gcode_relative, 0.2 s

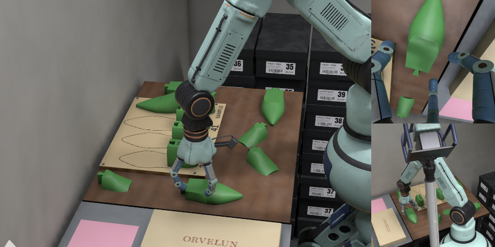R 378 217 859, 0 -1 -100, 19 98 -1, 86, tips 0 -77 147, 32 19 147, -33 19 147. Base. Camera 113 1403 1858, 20 -81 -56, -98 -21 -4

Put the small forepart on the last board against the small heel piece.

G91 G1 X1.0 Y-0.2 Z-16.0
